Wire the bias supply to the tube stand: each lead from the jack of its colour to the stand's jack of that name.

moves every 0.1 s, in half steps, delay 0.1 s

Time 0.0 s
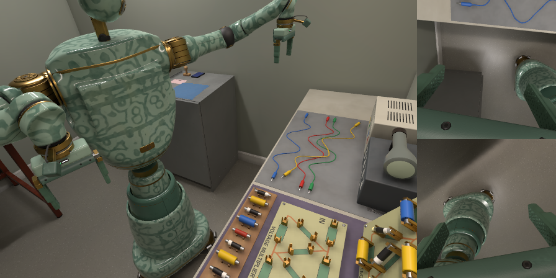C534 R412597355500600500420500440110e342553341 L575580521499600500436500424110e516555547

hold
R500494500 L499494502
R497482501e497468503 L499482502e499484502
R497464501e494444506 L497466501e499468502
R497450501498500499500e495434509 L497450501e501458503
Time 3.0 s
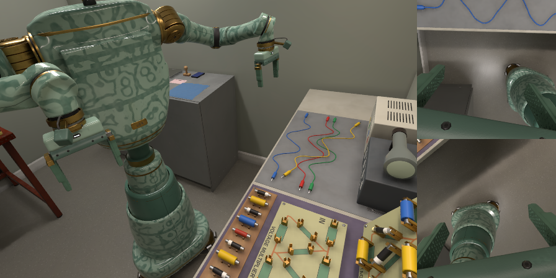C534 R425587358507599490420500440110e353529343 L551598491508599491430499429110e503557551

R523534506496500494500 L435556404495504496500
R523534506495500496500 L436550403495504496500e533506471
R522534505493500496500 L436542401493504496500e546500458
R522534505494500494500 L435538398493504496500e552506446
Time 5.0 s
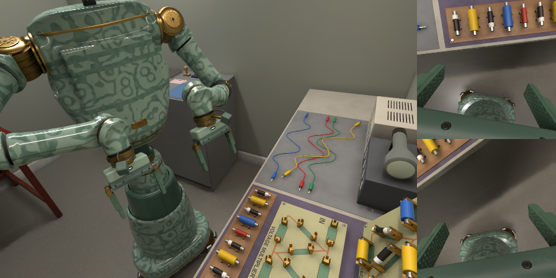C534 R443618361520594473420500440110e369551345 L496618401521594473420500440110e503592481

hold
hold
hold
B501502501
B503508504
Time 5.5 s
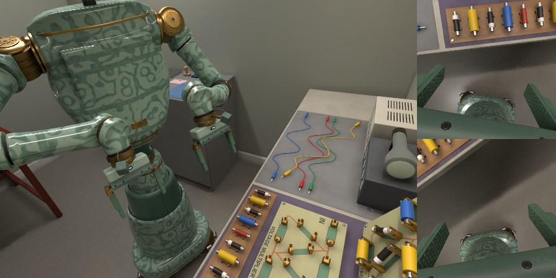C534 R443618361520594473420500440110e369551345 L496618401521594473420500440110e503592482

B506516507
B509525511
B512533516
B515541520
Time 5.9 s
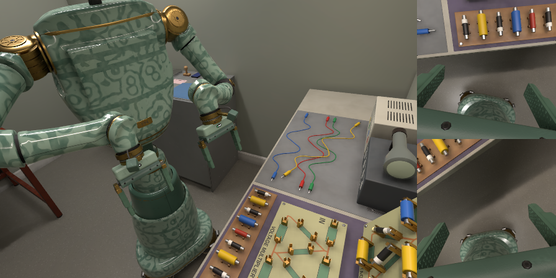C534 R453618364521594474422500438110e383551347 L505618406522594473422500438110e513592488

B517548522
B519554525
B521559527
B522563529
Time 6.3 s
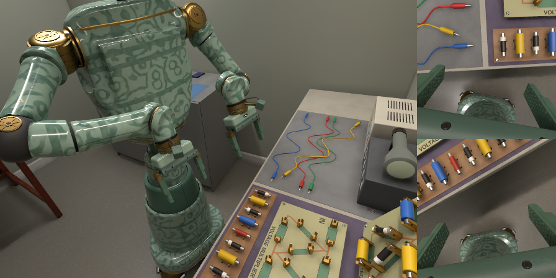C534 R481618375523594475426500433110e413551353 L530618419524594475426500432110e533592503

B523566531
B523568532
B524569532
B524568531
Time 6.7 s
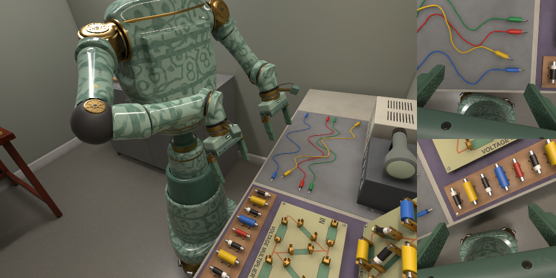C534 R516618391525594477433500426110e452551364 L561619440526594477433500426110e557592524

B523566531
B522563530
B521559528
B519554525
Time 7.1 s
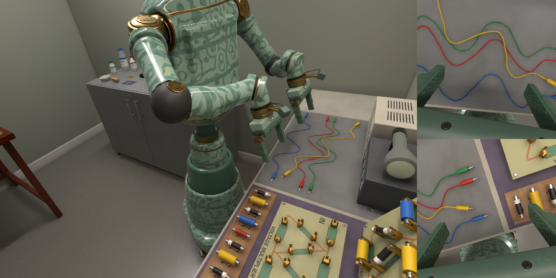C534 R550618411527594480439500420110e487550378 L590619464527594479439500420110e578592546

B517548522
B515541519
B512533516
B509525512
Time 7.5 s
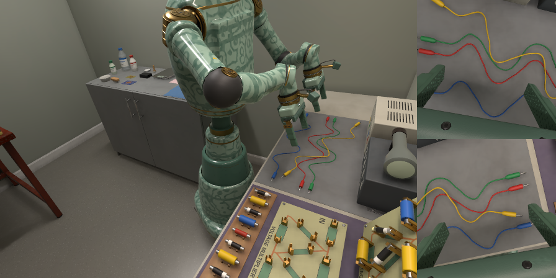C534 R573618427528594481444500417110e510550388 L610619482529594481445500417110e591592562

B506517508
hold
hold
hold
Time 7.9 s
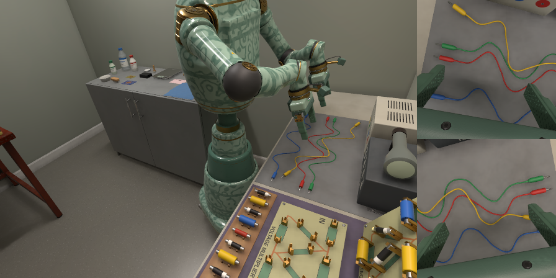C534 R580618432528594482446500416110e515550391 L615619488529594481446500416110e594592566

hold
hold
R494504498500522500460 L514504503500486500460
R484510491500544500460 L525508502500470500460
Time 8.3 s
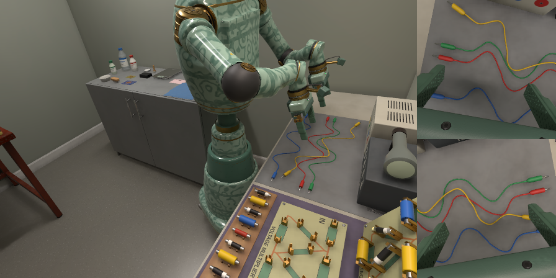C534 R579618431528594481445500417109e516551391 L615619487529594482447500415110e594592565

R474518483500552500460 L541514503500462500460
R469526479500554500462 L557520506500462500464
R465534478500554500500 L565526507498464499500
R463538477500554500500 L568530506499464497500
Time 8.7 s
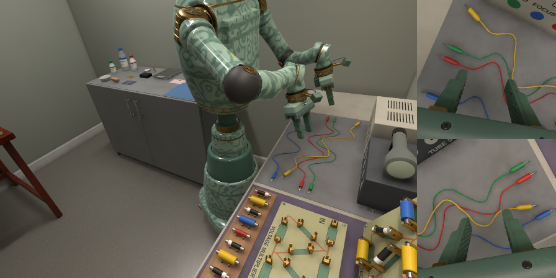C534 R573623428519594472418500443032e515554392 L625622488532594490471500404038e594592561

R463540477500552500500 L567534508501464498500
R465542478500552500500 L565536507501464498500
R469542479500554500500 L563540506498464499500
R473542485500552500500e492532512 L559542505498464499500
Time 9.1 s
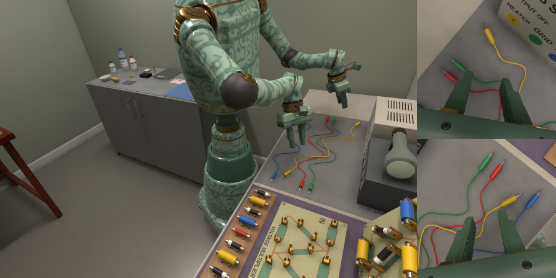C534 R566632423507594467402500479032e513558394 L639630489534594500497501400038e596590556

R483534494500542500500e461582529 L549536506499470497500
R489528496501532498500e429624554 L535530503499478497500
R484526491500528500500e422628571 L526526504498482499500
R484526486498530499500e435612586 L527526503500480500500
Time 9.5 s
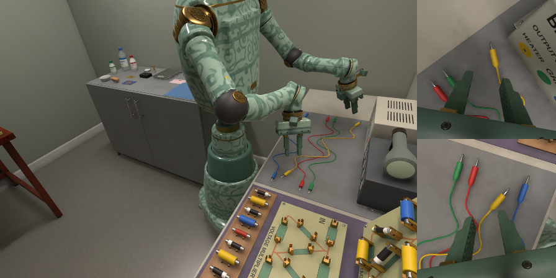C534 R562639421498594467400500507032e503579403 L648638490534594506518500402038e598588551

R485532487498540499500e448608611 L528538503500474500500
R487536487498550499500e465596630 L527546503498468499500
R488532492497554501500e487578639 L516540501499464497500
R491522495497548501500e508552623 L506526502501466498500
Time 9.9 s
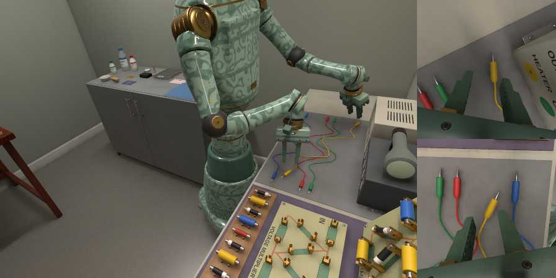C534 R559646418487594469407500537032e496598428 L654646490531594513537500407038e599586544

R494510500497530501500e509526575 L500514500500480500500
R498502499498510499500e504508527
hold
hold
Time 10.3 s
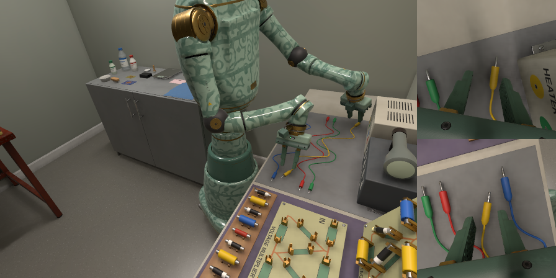C534 R558648418481594471416500554032e497602437 L654649490530594517549500413038e598585541

hold
hold
R500498500
R500496500
hold
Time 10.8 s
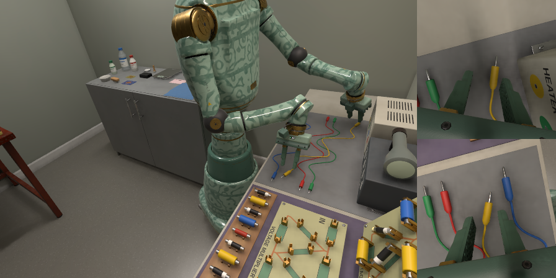C534 R558648418482594471415500553032e497602437 L654649490530594516548500413038e598585541

hold
R498502499500502500497 L500500500500500500497
R495516496500506500500e500502506 L504510495501504498500
R494530494500510500500e501504511 L508522490501510498500
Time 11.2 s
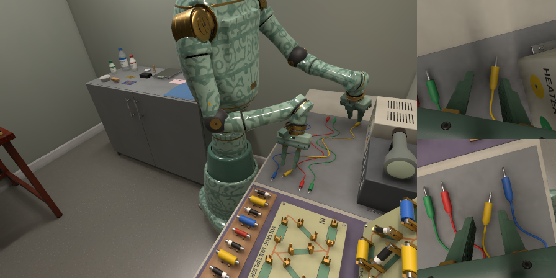C534 R558649418481594471416500555029e497602438 L655650490530594516548500412035e599585540

R495536496e499504515 L507528492
R498530499500502500500e501504515 L501528496
R500522500e500504513 L500520500
R500514500e501502509 L499514502
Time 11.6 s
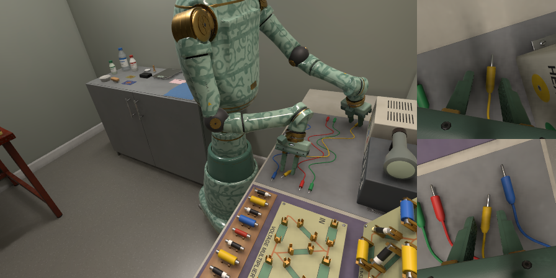C534 R557656417480594472418500557029e497603441 L656655488531594516545500411035e599584537

L500506500
hold
hold
R499504502500500500471 L498502499499500502465
hold
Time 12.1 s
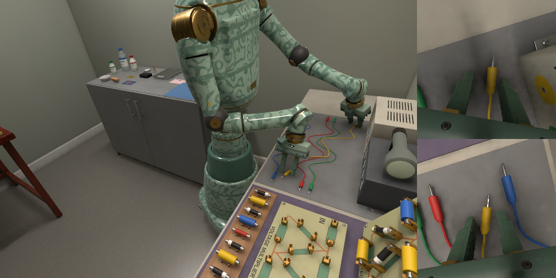C534 R557656417480594472418500557029e497603442 L656656489531594515545500411035e599583537

hold
hold
hold
hold
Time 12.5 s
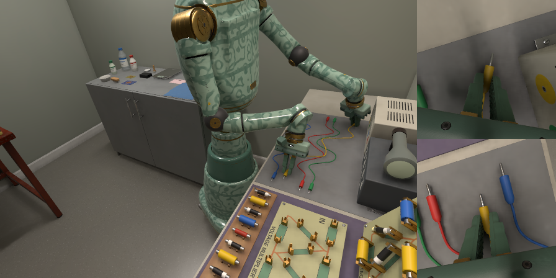C534 R557656417480594472418499557010e497603442 L655656488531594515545500411010e599583537

R503490497501480498500e491504503 L500496500500514500500
R509476497501460498500e484506511 L500488500500526500500
R522458499498452499500e492502510 L500478500500530500500
R537446502498452499500 L497468501500532500500
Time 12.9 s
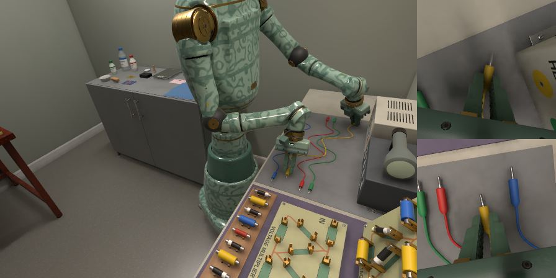C534 R559652417487594469407500537010e495604443 L656654488533594510531500405010e599585542

R552448503500452500500 L496466501502532501500
R563456502500450500500 L496464501502530501500
R570464504500450500500 L494464500500530500500
R574470506501450498500 L491464501500532500500
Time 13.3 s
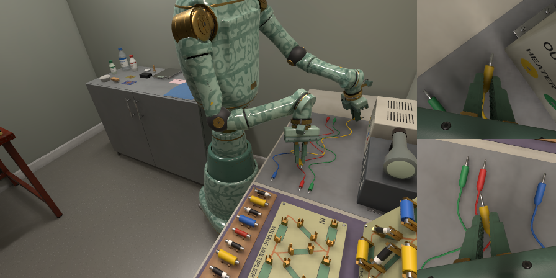C534 R572642417499594466400499502010e502601439 L654646488535594503509500400010e600586550

R576476506501452498500e544474456 L487466502500532500500
R578482505501452498500 L481470500500530500500
R580490501501450498500 L477476501502530501500e508496534
R580496501501450498500 L475484498502532501500
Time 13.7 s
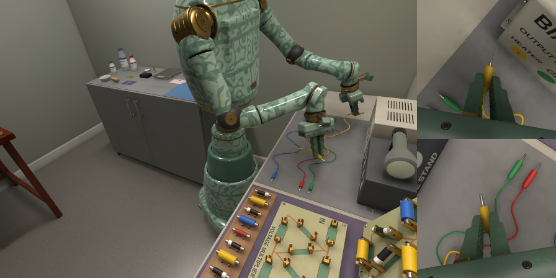C534 R589639418511594468406499467010e512595430 L651640489535594495486500401010e601586558

R578504501501450498500 L487502496499532502500
R578512499501450498500 L499520489499530502500
R570520494501450498500 L510526489500530500500
R558526490501452498500 L513522487500532500500
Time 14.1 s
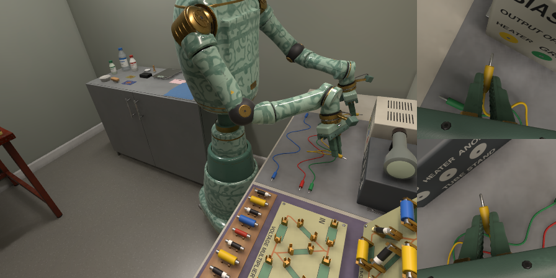C534 R604641417521594474423500436010e521588426 L650643487532594488464500407010e602585560

R541524491501450498500 L513516492500532500500
R524518491501454498500 L508510494500528500500
R510510495501470498500 L503504499500518500500
hold
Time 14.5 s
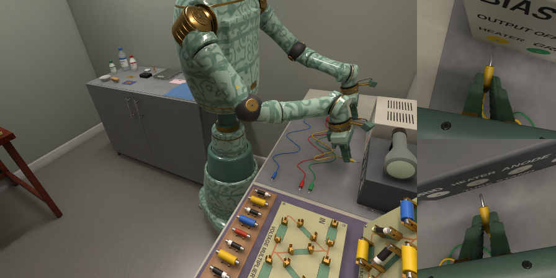C534 R611645415529594482446500416010e524584423 L652646486529594482447500416010e604584560

L500498500
hold
R498500499
hold
R498500499
R497500501 L498498499
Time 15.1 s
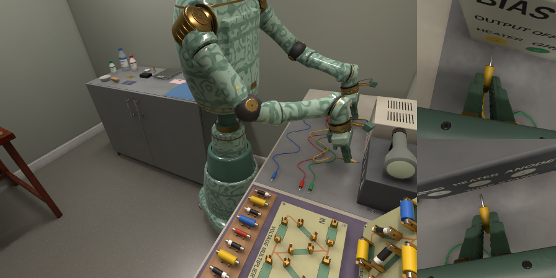C534 R611645415529594482446501416010e524584423 L652645485529594482446500416010e604584560

hold
R498500499
R498500499
hold
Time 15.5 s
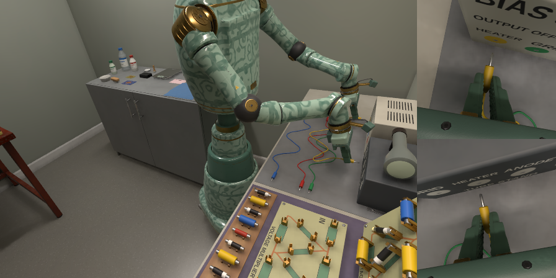C534 R610645415529594482446501416010e523585423 L652645485529594482446500416010e604584560

hold
R503498499 L504498499
R508498494 L513496494500502500500
R512496489500498500500 L518496491
R514498490 L516498491
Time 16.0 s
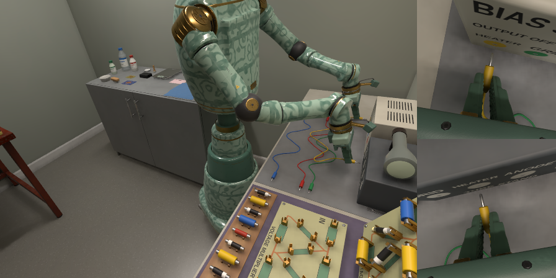C534 R612645414529594482446501416010e525584423 L654645484529594482445500416010e605583559

R513498492 L514500490
R515498492 L516498491
R518498489 L516498491
R521498488 L519500487
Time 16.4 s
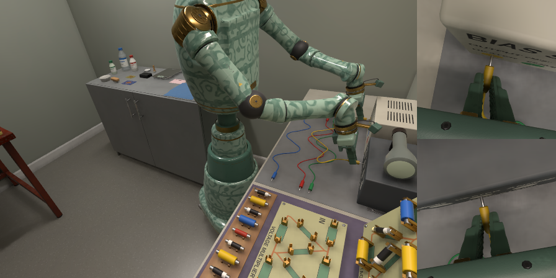C534 R615645412529594483447501415010e528581424 L657645482529594482445500416010e606582555

R522498486 L522500486
R523498487 L522500486
R522498486 L521500488
L516500489498500499500
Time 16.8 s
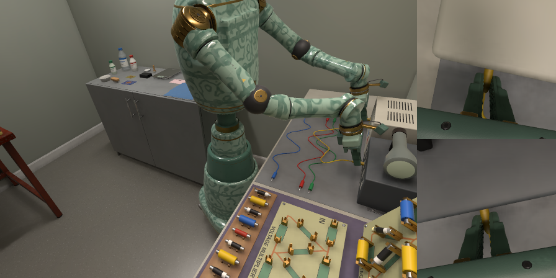C534 R617645411528595483447501415010e533579425 L659645481528594482445501416010e606580551

R513498492 L511500493
R505498497 L505500497
R500498500 L499500502
R497498503 L495500503
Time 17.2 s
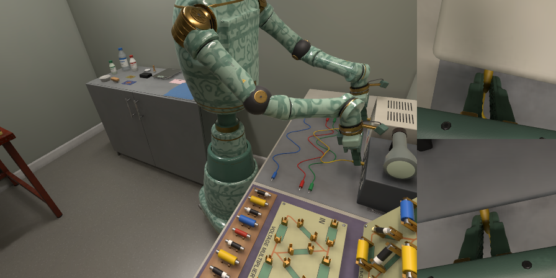C534 R617645411528594483447501415010e531580424 L659645481528594482445500416010e606581552

R495498503 L494500504
hold
hold
L497498501500500500500 B500500500
hold
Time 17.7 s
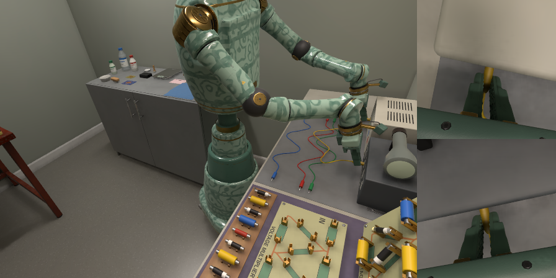C534 R617645411529594483447501415010e530581424 L659645481529594481445500416010e606581553

R497498503
hold
R497498503500500500516 L497498501500500500516
hold
hold
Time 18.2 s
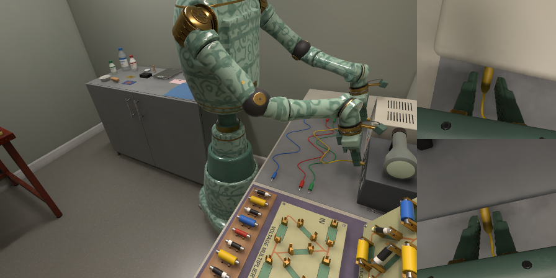C534 R617645411529594482447501415026e530581424 L659645481529594481445500416026e606581553

hold
R498498499 L500498500
R495488503 L497492503
R488474504500502500500 L492482506500498500500
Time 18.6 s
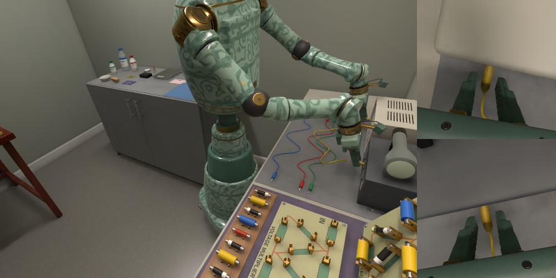C534 R616644411529594482447501415026e529581424 L659644481529594481445500416026e606581554

R473462504500520500500 L484470511500480500500
R455456502500542500500 L478460516500460500500
R437464494500552500500 L468460525500448500500
R427476486500556500500 L461470533500446500500
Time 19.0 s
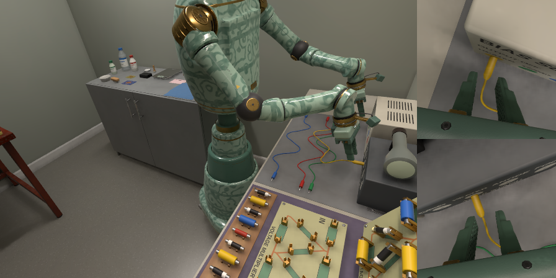C534 R608636412524594476428501430026e523585422 L654637485532594488466500406026e605583557

R421492478499556502500 L459484539501446498500
R420504475499556502500 L458498543501446498500
R418512473499556502500e454526506 L458510545500446500500
R421518471499556502500 L458518543500446500500
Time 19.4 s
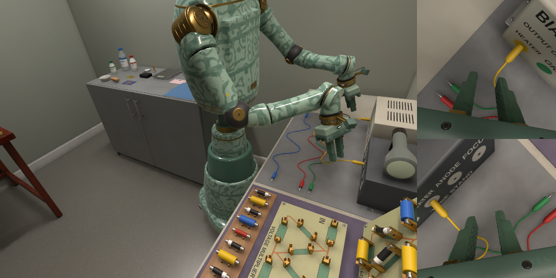C534 R591636407513594468407500463026e513591423 L646636493534594501505499400026e598589560

R426526469499554502500 L463528540502446501500e466524499
R429532468499554502500 L466534537502446501500e468522496
R437536473499554502500 L475540532500446500500e470520488
R448540478500554500500 L480542521500446500500e472516478
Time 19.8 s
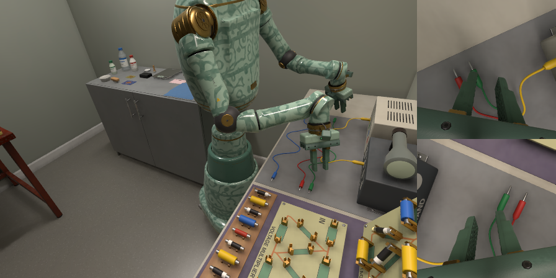C534 R577642401499594465400500502026e506595426 L639643501531594514543500410026e591594559

R467536485500554500500 L489534513500446500500e480510466
R484530492499552502500 L494524506500450500500
R496516499499534502500 L497512501501466498500
R499504502500514500500
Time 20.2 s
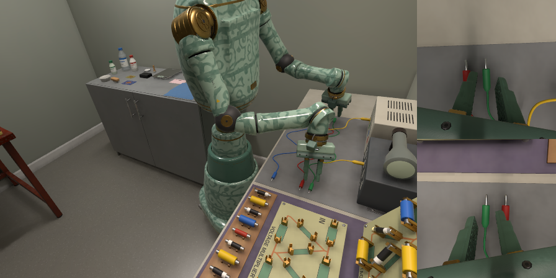C534 R572649399487594468406499535026e508596431 L638649503524594524570500429026e588595552

hold
hold
hold
hold
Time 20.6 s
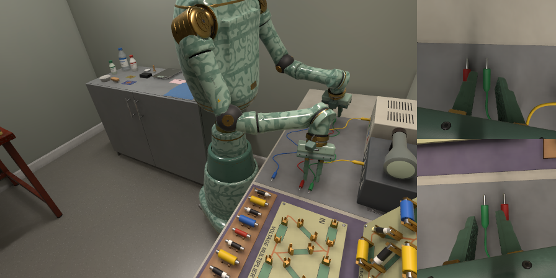C534 R572648399487594468407500537026e508596431 L638648503524594524571500430026e588595552

L501500503
R502498501 L501500503
hold
hold
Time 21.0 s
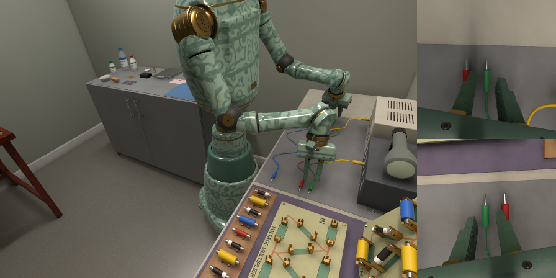C534 R572648399487594468407500537026e509596431 L638649503524594524571500430026e588595552

hold
R499514496 L497512495500494500500
R500528494 L496524492500490500500
R500534494 L497530495500492500500
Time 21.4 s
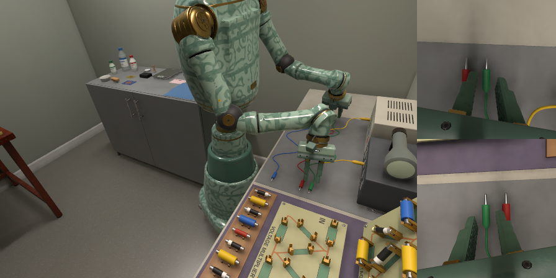C534 R572651398487594468407500537026e509596430 L637651502523594525574500432026e588595550

R501530498 L499528497
R500522500 L498522499
R500514500 L500514500
hold
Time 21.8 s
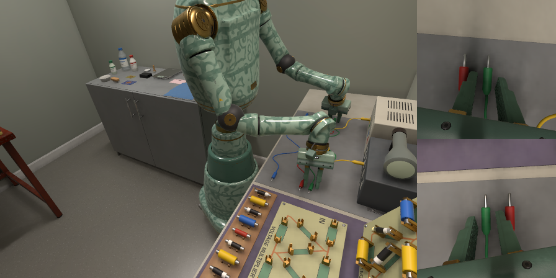C534 R573656398487594468407500537026e510596430 L637656502523594526574500433026e588595549

L500504500
hold
R498504499500500500474 L500504500500500500474
hold
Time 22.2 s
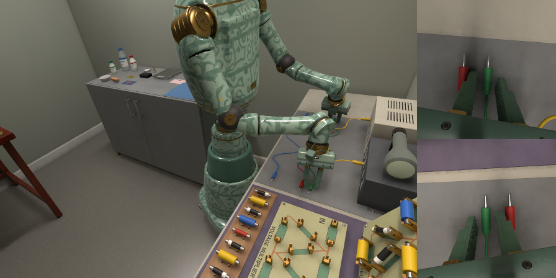C534 R572656398487594468407500537019e510596430 L637656502523594526574500433015e588595550

hold
hold
hold
hold
R504490501500480500500e484500486 L500494500499520502500
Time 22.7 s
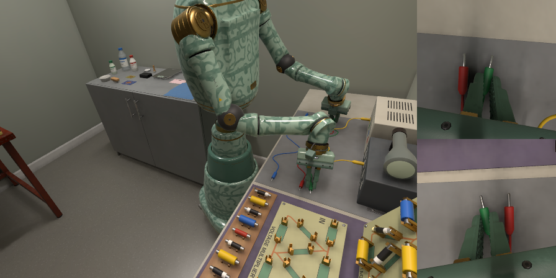C534 R572656398487594468407500537010e510596430 L637656502523594526574500433010e588595549

R509474505500460500500e473500478 L501480498499540502500
R521454518501452498500e482498484 L503462492500548500500
R535442533501454498500e500494494 L501452485500548500500
R552444545500454500500e519492500 L503450473500548500500
